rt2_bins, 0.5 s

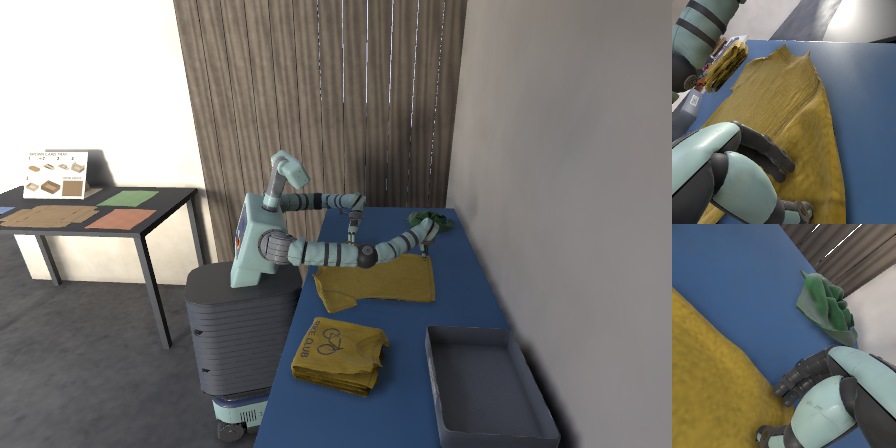R 754 -142 13, 5 -1 -100, 46 89 1, 29, tips 11 19 104, 18 60 105, 3 60 105. L 486 51 14, -1 -3 -100, 38 93 -4, 30, tips 12 -18 105, 18 -60 105, 4 -60 106. Base. Camera 44 -1466 848, 21 88 -42, 97 -24 -2

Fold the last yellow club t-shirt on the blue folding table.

0 127 126 128 128 128 128 197 127 133 127 128 123 128 128 122 128 128 126 128 128 128 128 206 128 123 128 128 135 128 128 136 128 128 128 128
